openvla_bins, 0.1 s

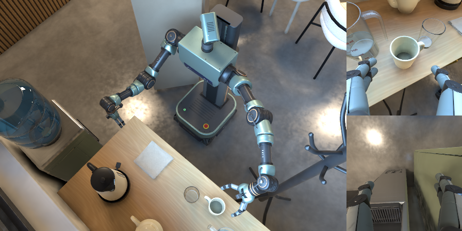R -377 31 1830, 3 41 91, 73 61 -31, 126, tips 0 -75 146, 12 74 147, -12 74 147. L 273 417 1348, -59 52 62, -35 -85 39, 116, tips 0 67 146, 12 -66 147, -12 -66 147. Camera 2425, -6 -40 -92

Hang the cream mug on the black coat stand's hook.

128 128 128 128 128 128 255 128 128 128 128 128 128 128 128 128 125 131 132 128 128 128 221 128 123 128 128 132 128 128 132 128
